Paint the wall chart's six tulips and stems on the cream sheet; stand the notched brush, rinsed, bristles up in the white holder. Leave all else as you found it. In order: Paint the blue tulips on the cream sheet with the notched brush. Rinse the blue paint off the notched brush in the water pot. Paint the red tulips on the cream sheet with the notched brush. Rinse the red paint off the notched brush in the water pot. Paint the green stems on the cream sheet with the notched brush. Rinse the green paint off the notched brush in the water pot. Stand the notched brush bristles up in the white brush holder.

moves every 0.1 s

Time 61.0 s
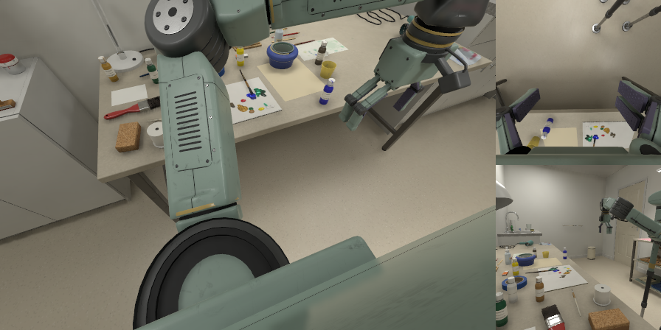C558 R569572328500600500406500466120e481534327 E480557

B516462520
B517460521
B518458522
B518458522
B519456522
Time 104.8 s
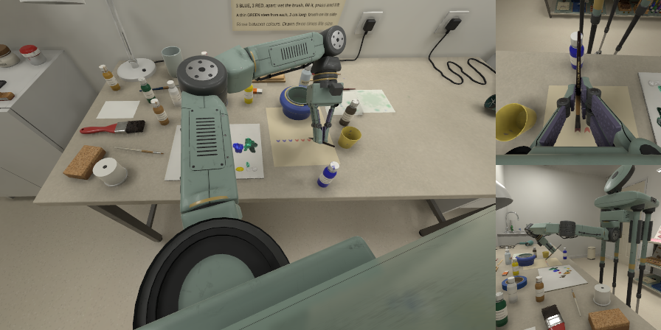C558 R557608346504574433400500494008e480561337 E480557

R502469506499494499500e498483497
R504470512498489499500
R505473518497484499500
R505475521497482499500
R506475522498482499500
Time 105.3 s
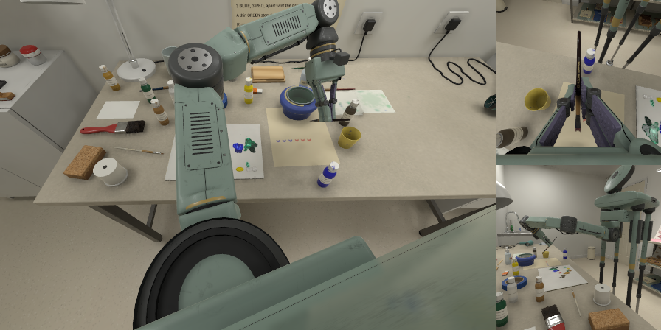C558 R559594353519571433404500473008e479555335 E480557

R506474522498481499500
R505474522498481499500
R503478524498482499500
R503481527498482499500
R502487531498481499500e498496498
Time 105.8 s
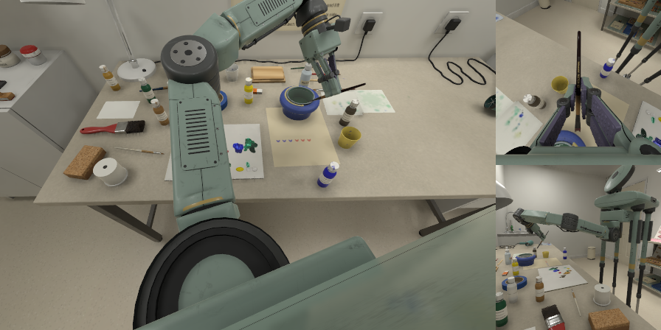C558 R561581368544568442420500440008e478552334 E480557

R501494534498481498500e499497499
R499500536498482498500e500502500
R498502537498482498500
R498503536499482498500
R497504536500481498500
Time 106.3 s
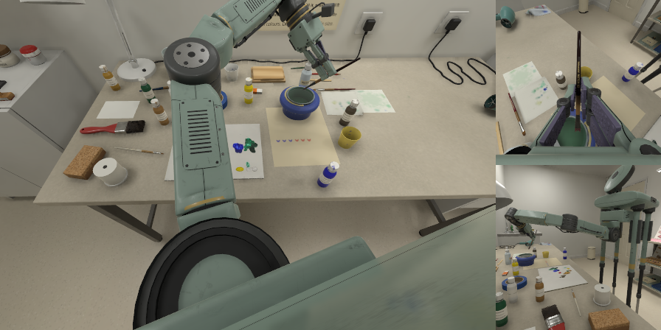C558 R561581387564564458445500417008e478553335 E480557

R497508530500484498500
R498512523499488499500
R499509513
R500503504500498500500
hold
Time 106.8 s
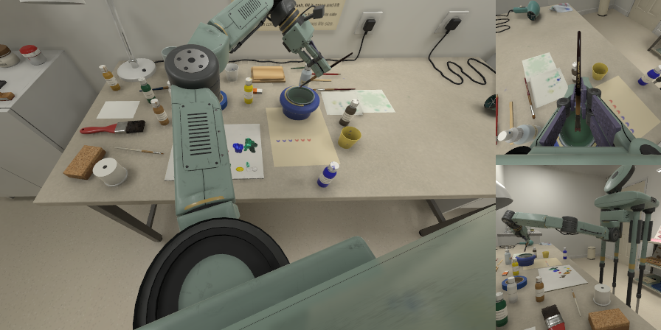C558 R560584395570563467458499409008e477556335 E480557

hold
R498515495
R496530490
R495536488
R496531490e482510495
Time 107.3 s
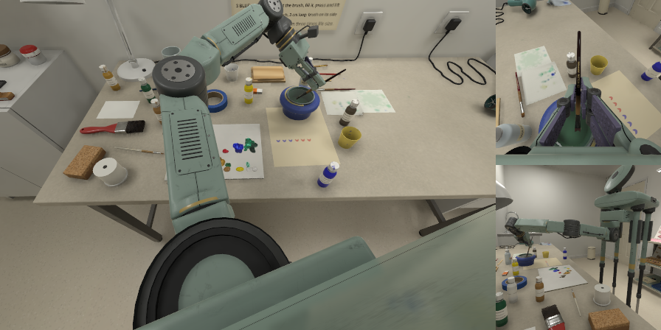C558 R558596391570563467458500409008e470560334 E480557

R506519496
R516507506
R517501516
R509500524501500500500
R496500520
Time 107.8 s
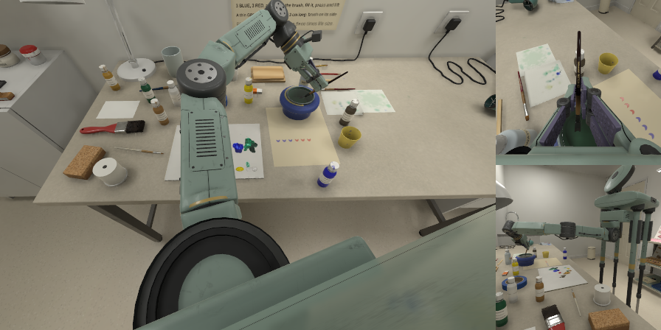C558 R563599398570563467457500410008e479563337 E480557

R486500511
R481499496
R483499484
R493499477
R503500478
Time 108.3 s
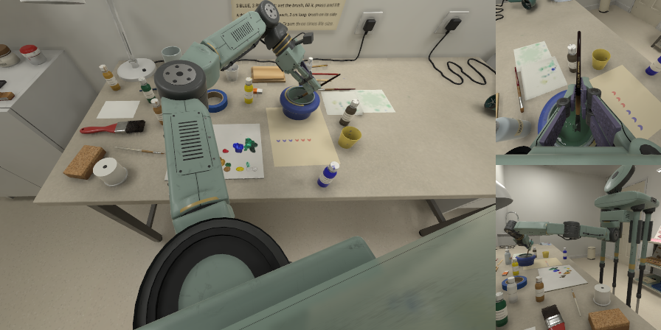C558 R557599394570563468458501409008e470562334 E480557

R514501490
R519500504
R516500516
R508500524
R496501521
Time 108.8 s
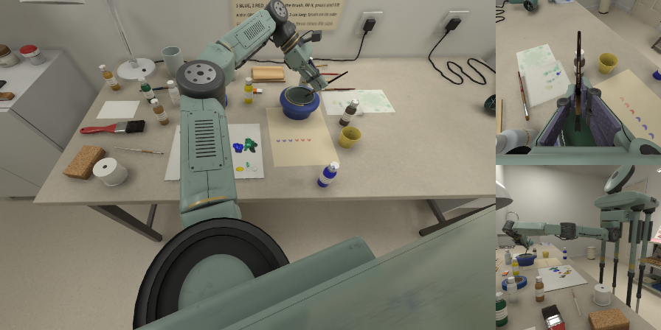C558 R563599398570563467457500410008e479563337 E480557

R487501511
R481500496
R482499483e465493492
R492499477e467490491
R504500479e480493493
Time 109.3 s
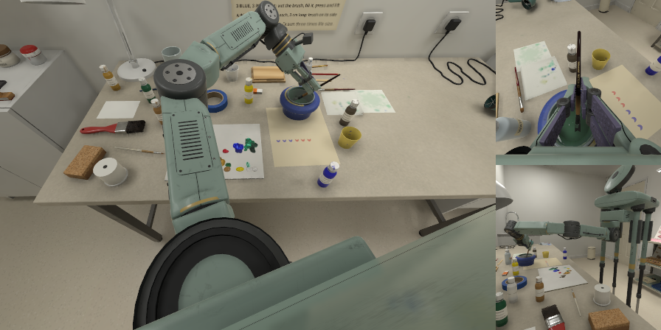C558 R557599392570563468458500409008e470562334 E480557

R514501490e500500501
R518500504e517502506
R516500516
R509500523
R496500520
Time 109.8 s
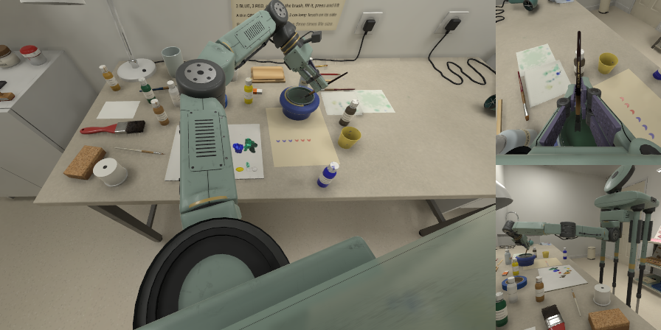C558 R563600398570563467457500410008e479563336 E480557

R486500511
R481500496
R483500484
R492499478
R502497479
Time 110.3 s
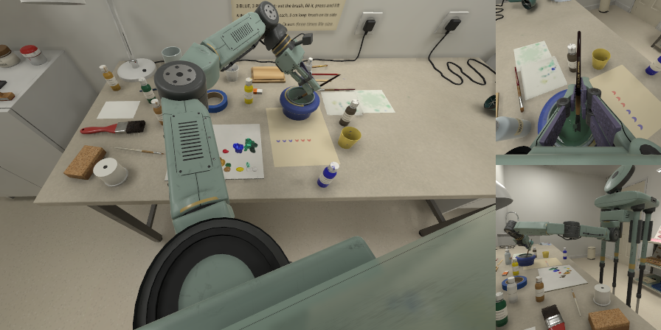C558 R557599392570563468458501409008e470562334 E480557

R507486491
R506473504
R506465510
R504463509
R494471495500503500500e503484498
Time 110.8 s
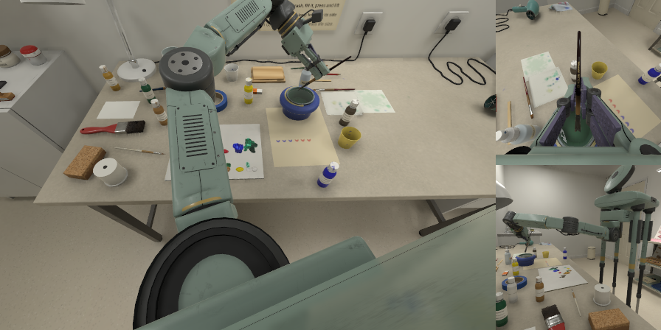C558 R559584394570563467457500410008e474557334 E480557

R483479479500506500500e481486491
R472488465500507500500e462490486
R467493458500509501500e457492482
R465496456500510501500e459493480
R465497456499511500500e463495479
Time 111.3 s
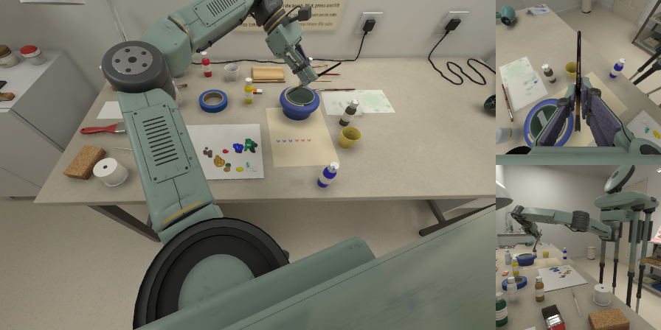C558 R544579374564565458444501417008e457550326 E480557

R464500456499511500500
R464504456499511501500
R467514459500510501500
R469525462500510501500e471510480
R470532463500511500500e474511481
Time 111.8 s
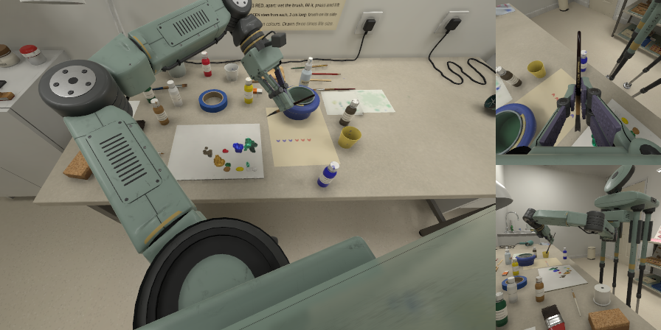C558 R526586353555565448431500428008e439552315 E480557

R470533463500511500500
R471533466500510501500
R475532471500509501500
R484530481
R493525492500503500500
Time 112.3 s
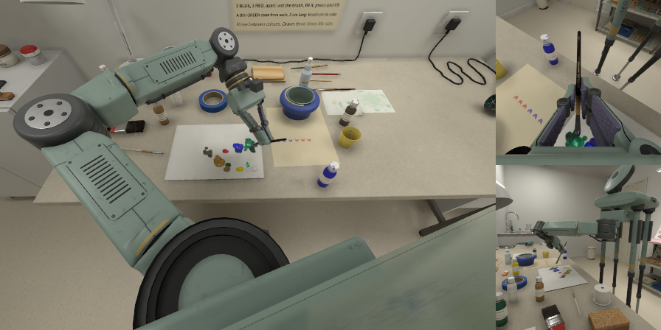C558 R514602338547566441421500438008e428560305 E480557

R498516498
hold
hold
hold
R500506502e501499501
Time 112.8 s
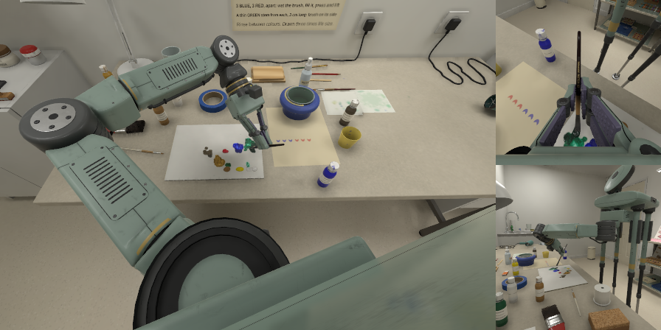C558 R514605338546566440421500439008e428562306 E480557

R500512503
R500513503
R500509501
R500505497
R500502494
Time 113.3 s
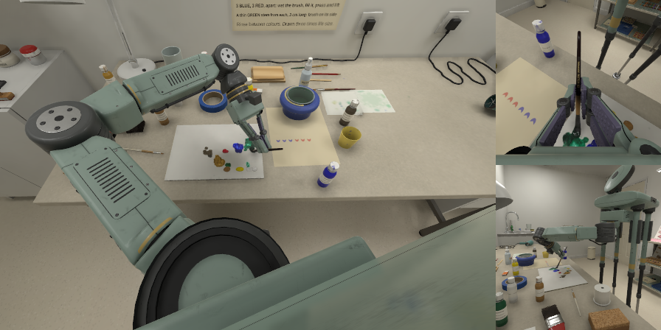C558 R514610338546566440421500439008e428564306 E480557

R503500495
R505500498
R504500503
R502500506
R498500505
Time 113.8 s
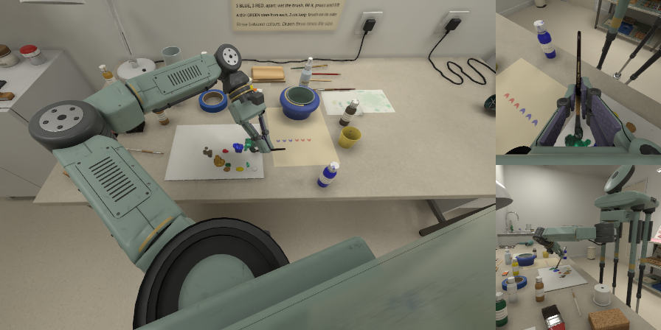C558 R516610338546566440421500439008e428564307 E480557

R495500502
R495500497
R498500494
R503500495
R505500499
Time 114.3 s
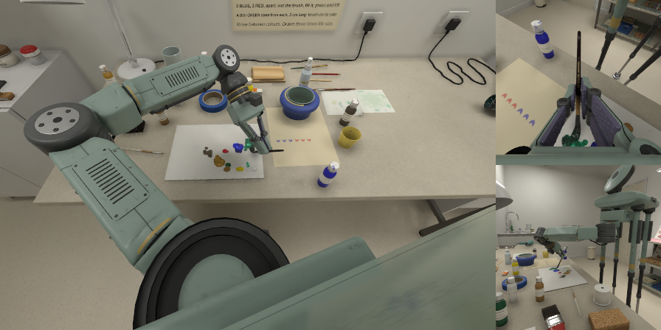C558 R515610337546566440421500439008e427564306 E480557

R505500502
R502500505
R498500504
R494500502
R495500498
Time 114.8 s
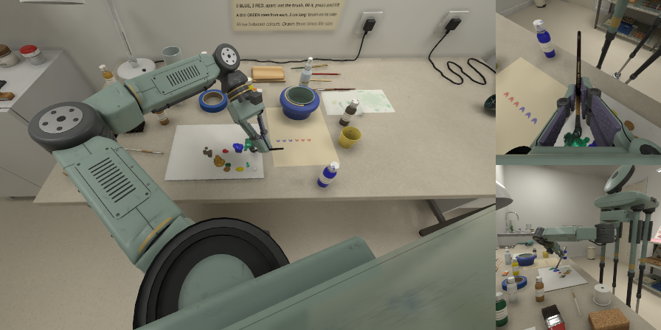C558 R514610338546566440421500439008e428564306 E480557

R498500495
R503500495
R505500498
R505500502
R502500506e504496504
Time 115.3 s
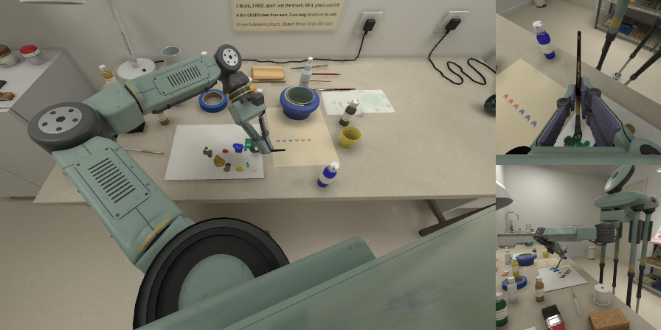C558 R516610338546566440421500439008e428564306 E480557

R498500505e502497502
R495499502
R495491501
R499481501500499500500
R503476502500497501500
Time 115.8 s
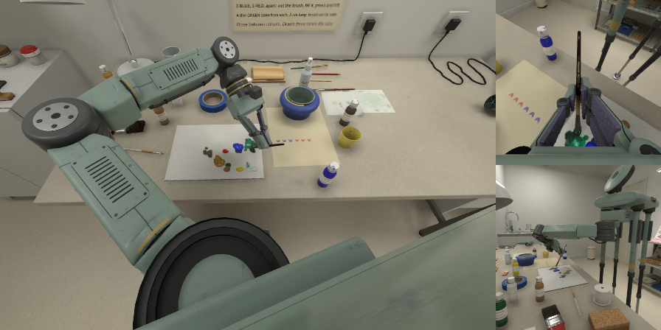C558 R515605339547566441421500438008e428562306 E480557

R507476503500494501500
R514482506501489501500e500487497
R519489510501485501500e499486495
R522492512501482501500
R521493512502482501500
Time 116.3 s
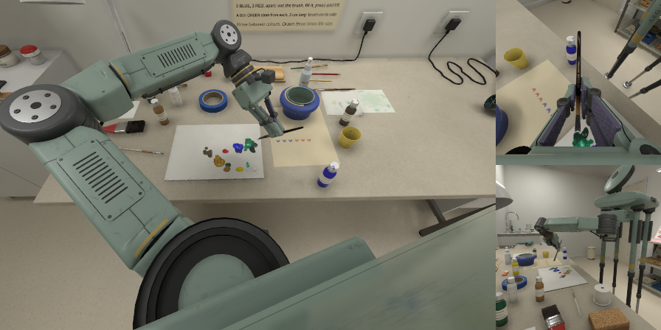C558 R523597343557568454438499421008e428555304 E480557

R522494513502482501500
R522497514501482501500
R522501515501481502500
R520504515501481502500
R519507515501482502500e503484497
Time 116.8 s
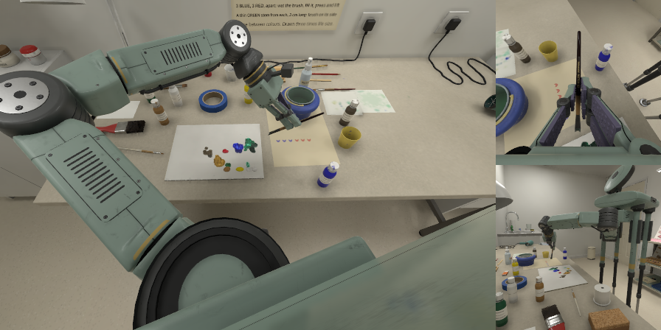C558 R535597351566571477468499405008e429549303 E480557

R518510515501482502500e505482498
R517511515501482502500e507483500
R516512515501482502500e506489501
R514514515501483502500e506495504
R513516513501485502500e505500506
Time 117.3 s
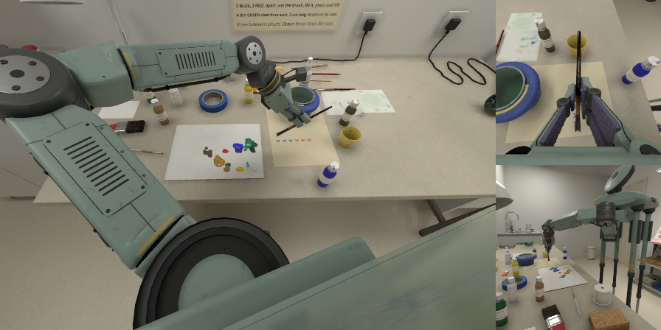C558 R543604359567574499499500400008e432542304 E480557

R508519508501490501500e502507506
R503520503e500510505
R500513500e500507503
hold
R499501500
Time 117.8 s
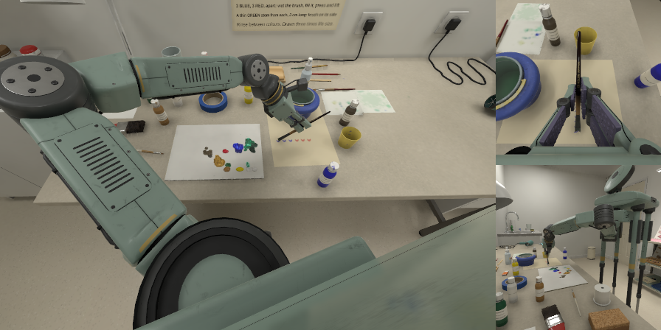C558 R545610361567574504505500400008e433545306 E480557

hold
R500500500
hold
R502501500
R504505500
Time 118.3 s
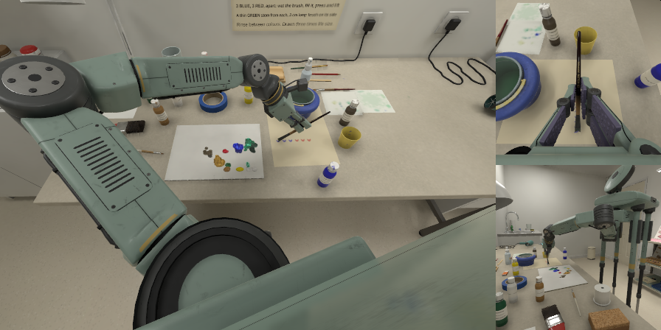C558 R545611361567574504505500400008e433545306 E480557

R505506497
R503503491
R501501488
R500500487
R500500487
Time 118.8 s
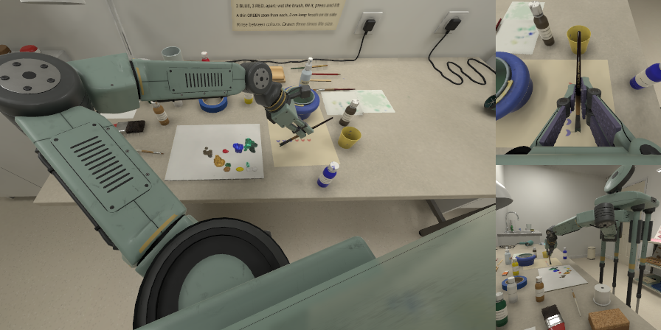C558 R546612355567574504505501400008e433544305 E480557

R501500486499500500500
R500498489
R499496494
R501494503
R506493513
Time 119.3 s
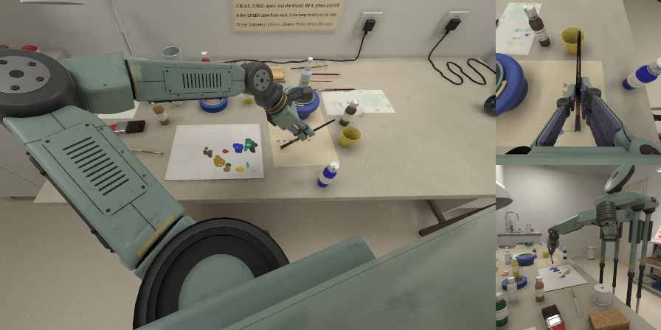C558 R546611352567574504505500400008e432542303 E480557

R510496519
R511502521
R509506516
R506507508
R503505499
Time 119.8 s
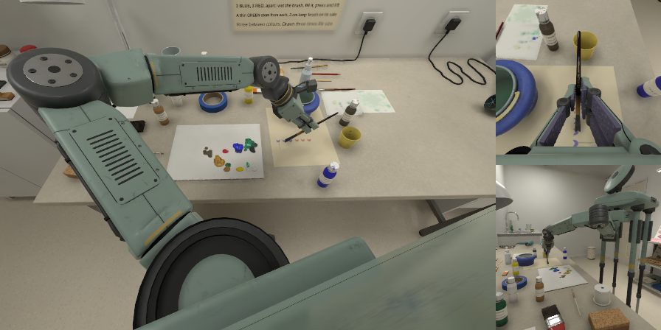C558 R551612361567574503505500400008e437545310 E480557

R502502492
R501500488
R501500487
R500500486
R500500487
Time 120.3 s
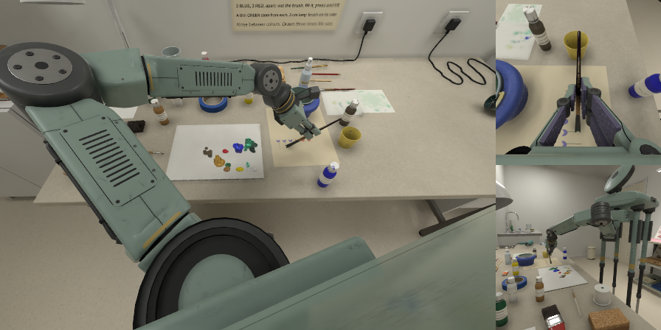C558 R552612354567574504506500400008e436542308 E480557

R500498490e496501496
R500495494e495507498
R501494502e498507501
R505494513e505505508
R510497519e510505513
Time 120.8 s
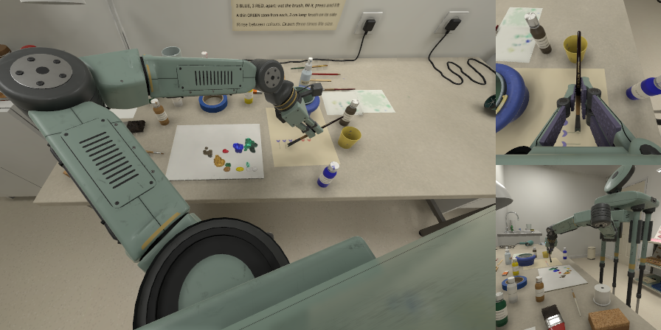C558 R553610356567574503505500400008e435544308 E480557

R511502521
R509505516
R506506508
R504505499
R502503492
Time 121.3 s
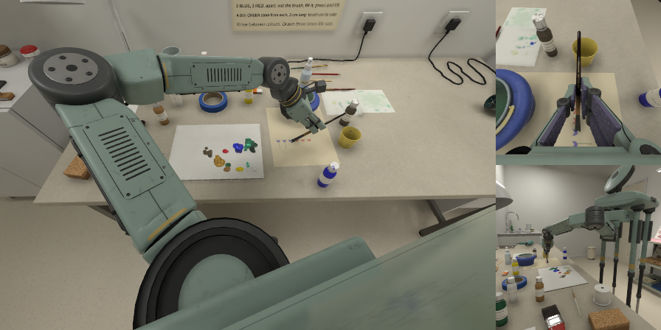C558 R557612360567574503505500400008e440547314 E480557

R501501488
R500500487
R500500487
R501500486
R500498489
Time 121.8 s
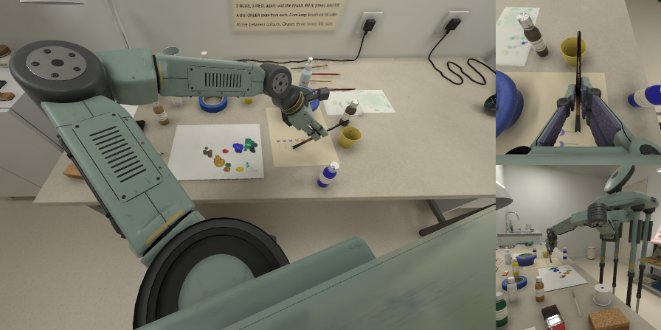C558 R557612353567574503505500400008e439543311 E480557

R499495495
R501494503
R506494513
R511497519
R512502521
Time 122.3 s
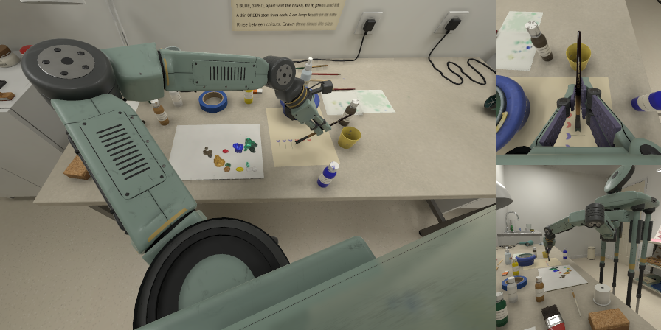C558 R560610358567574503505500400008e441544313 E480557

R510505517
R507506509
R504505499
R501503492
R500501488
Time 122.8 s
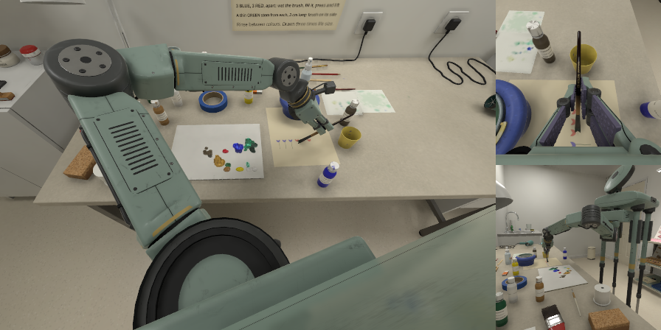C558 R563612359567574503505500400008e444545317 E480557

R501500487
R501500486
R501500487e497496496
R500498489e496501497
R499495494e495505498
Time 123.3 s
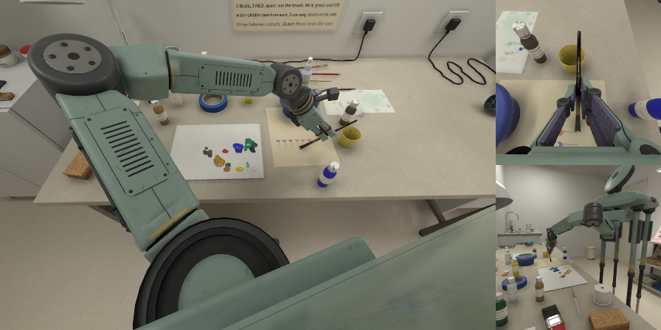C558 R563612353567574504505500400008e443543314 E480557

R501494503e498506501
R505494513e505506507
R509496519e510507511
R511501521e513508513
R509506515e511506510
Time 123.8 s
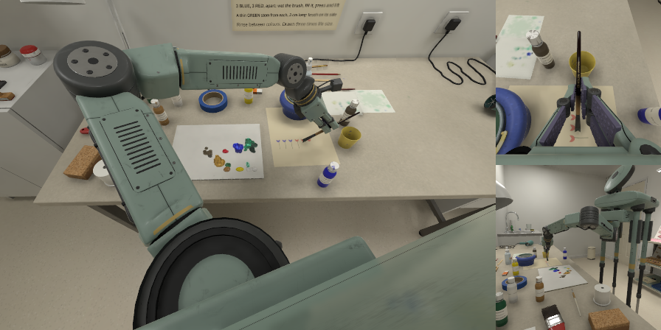C558 R567610360567574503505499400008e446546318 E480557

R507507508e508504507
R504505499e503500502
R502503492e500497499
R500501488e497494496
R500499487
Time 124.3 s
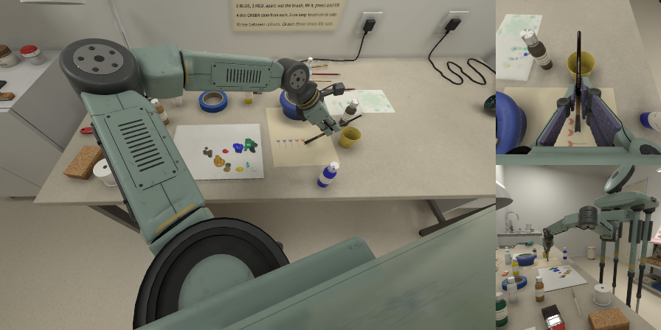C558 R568612358567574504505500400008e447546319 E480557

R501500486
R501500486
R500498490
R498495494
R501494503
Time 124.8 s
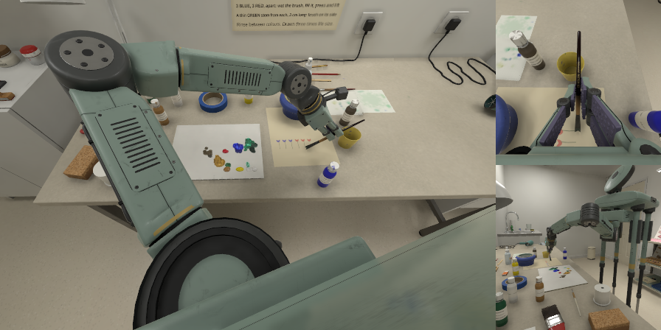C558 R568611353567574504505500400008e446543317 E480557

R506494512
R510497519
R511502521
R509505516
R507506508
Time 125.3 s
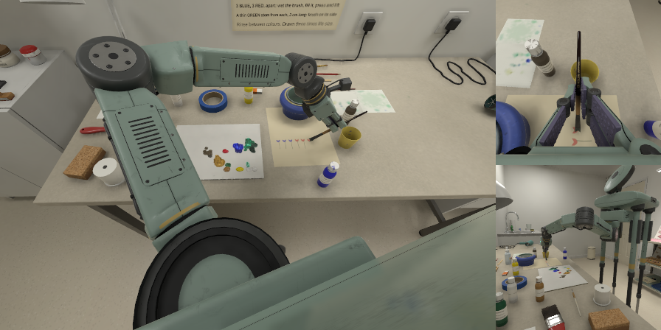C558 R573611361567574503505499400008e451547322 E480557

R504505499
R502503492
R500500488
R500500486
R501500486
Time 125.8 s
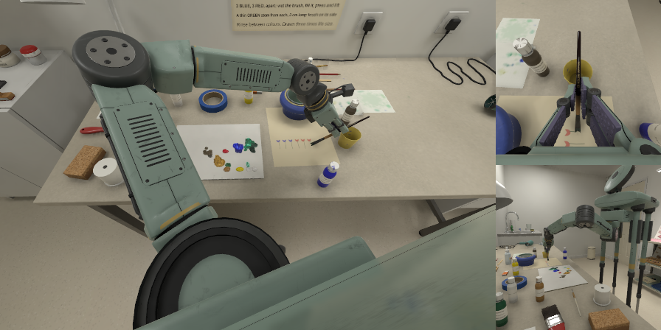C558 R574612356567574504505500400008e452545321 E480557

R501500487
R500498490
R499496494
R498495498
hold
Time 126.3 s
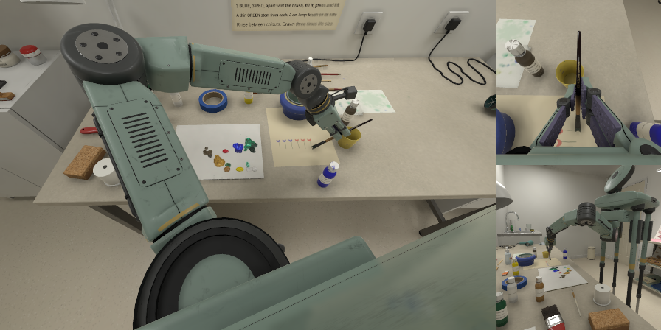C558 R573611353567574504505500400008e451542320 E480557

hold
hold
R500485504500499500500e496504499
R498470510500497499500e493503497
R495463520501495498500e494498495
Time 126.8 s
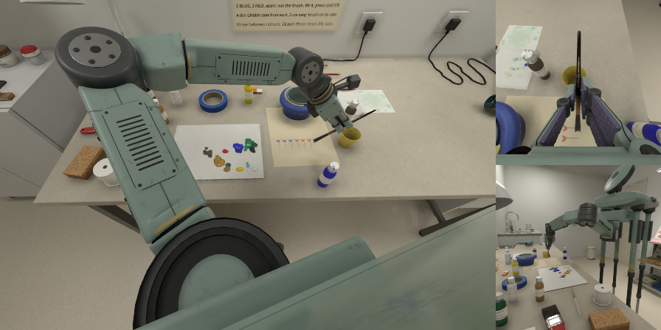C558 R573603356567574506508500400008e449543319 E480557

R493463529501492497500
R492462533500491496500e495499496
R491462533500491496500e495505499
R491466535501490496500e497503499
R490472537501490497500
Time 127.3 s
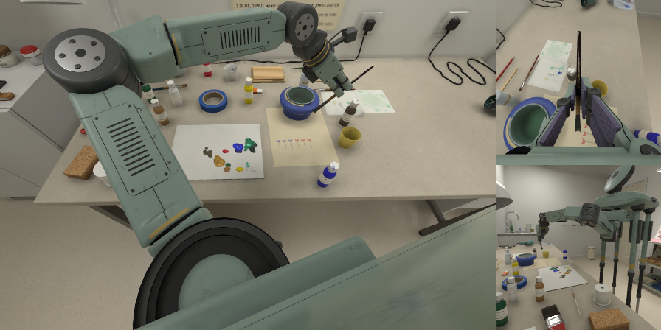C558 R569585371570570516523500403008e447542317 E480557

R489483543502491497500
R488495547502491496500
R488502549501490496500
R488504547502490497500
R489508540502492498500
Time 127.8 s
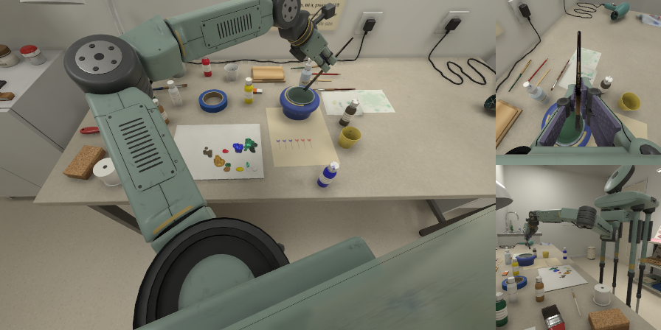C558 R561581398570565531541500409008e449546321 E480557

R492512529501494498500
R496509516
hold
hold
hold
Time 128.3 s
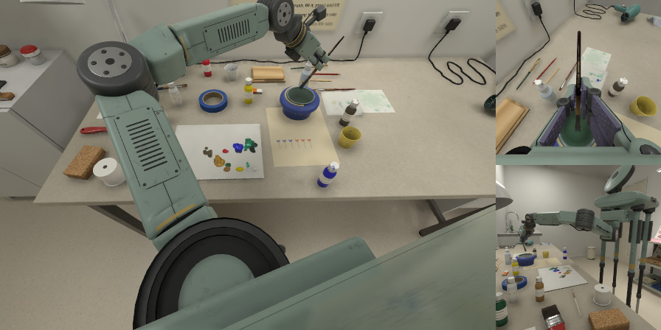C558 R560584404569563534544500410008e451549322 E480557

R503515494
R505531489
R506536488
R506532491
R507520503
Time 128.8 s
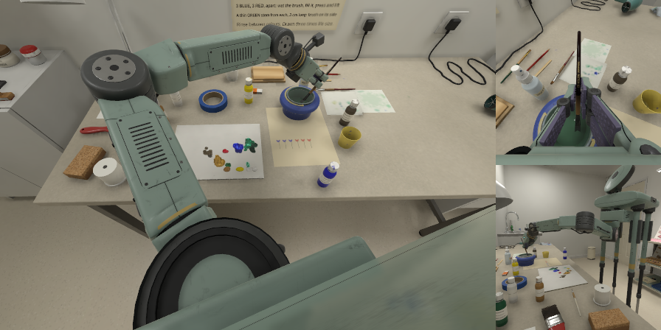C558 R563599400570563534544500410008e449552322 E480557

R505507516500500500500
R496500522
R487499520
R481499509
R482500496
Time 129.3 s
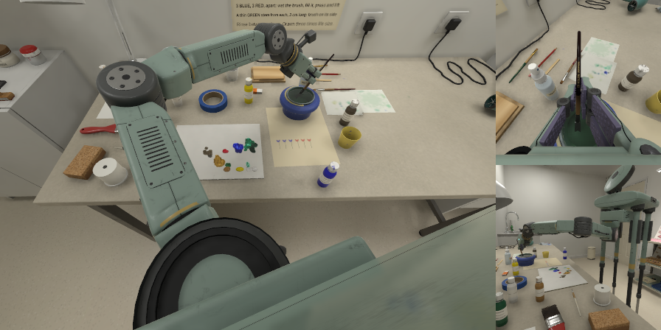C558 R558600407570563534544500410008e451557325 E480557

R492500484
R503500477
R514500480
R519500488
R516501504
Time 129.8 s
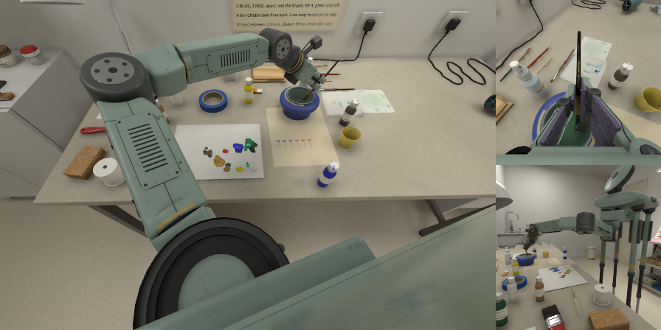C558 R562600400569563534544500410008e448553322 E480557

R509500517
R497500523
R487500521
R481500510
R482500496
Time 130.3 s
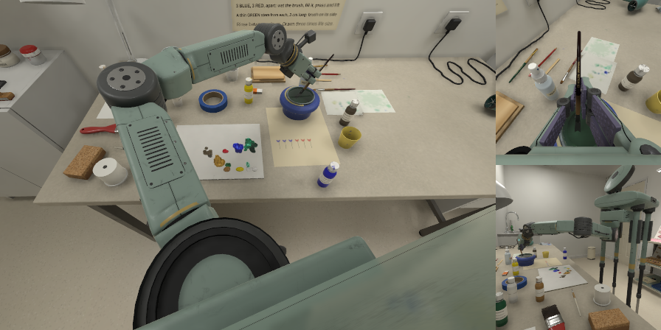C558 R558600408570563534544500410008e451558325 E480557

R492499483
R503499477
R514500480
R518501489e509485502
R517501504e515494508
